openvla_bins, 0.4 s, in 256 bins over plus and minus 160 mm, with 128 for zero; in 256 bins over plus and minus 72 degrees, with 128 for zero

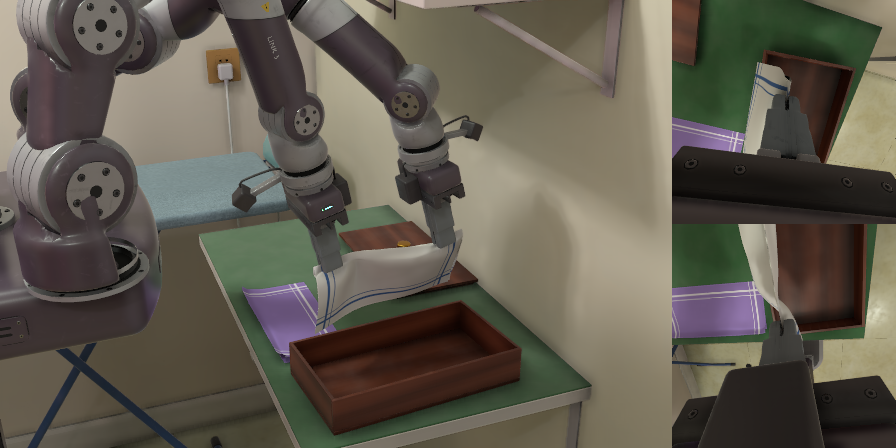R -9 49 1116, 21 82 53, 41 42 -81, 2. L 155 17 1182, 25 85 47, 40 35 -84, 2. Base. Camera 672, -3 -92 -39

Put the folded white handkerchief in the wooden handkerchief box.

128 128 128 128 128 128 11 128 128 128 128 128 128 11 129 86 128
